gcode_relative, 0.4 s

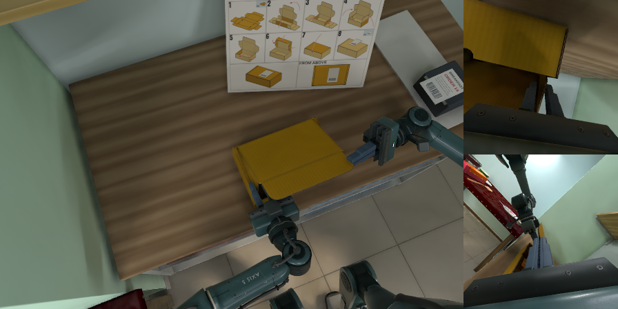R 455 -77 993, -20 97 11, 50 1 87, 1. L 490 148 922, 93 3 -36, -4 100 -1, 18. Base. Camera 305 291 1793, 31 -12 -94, -35 -94 0

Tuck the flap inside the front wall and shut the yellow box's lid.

T1 G91 G1 X0.0 Y0.0 Z0.0 A0.0 B0.0 C0.0 S0.2
T2 G91 G1 X-36.5 Y36.2 Z15.5 A1.7 B0.7 C-0.6 S25.9
